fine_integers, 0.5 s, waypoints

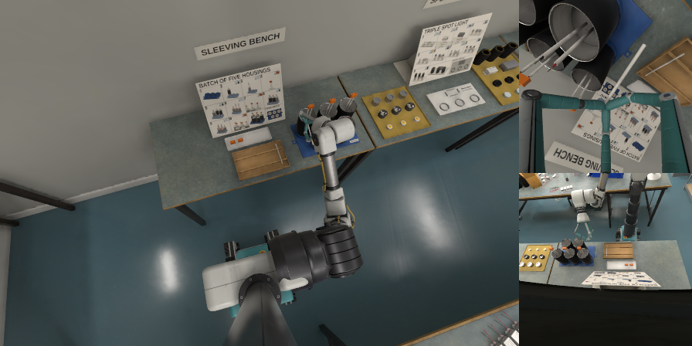R 585 -373 202, 65 11 -75, -16 99 1, 1, tips 0 -8 166, 5 4 167, -5 4 168. Base. Camera 34 -22 1158, 35 -8 -93, -24 -97 0
58531,-37323,20198,-1943,24104,837,50,0,-759,16635,517,378,16709,-469,367,16752,0,0,0

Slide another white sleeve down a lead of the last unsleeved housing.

58555,-50336,34390,-2440,17958,1985,0,0,-447,16524,186,101,16502,-92,72,16467,-5,-9,-2
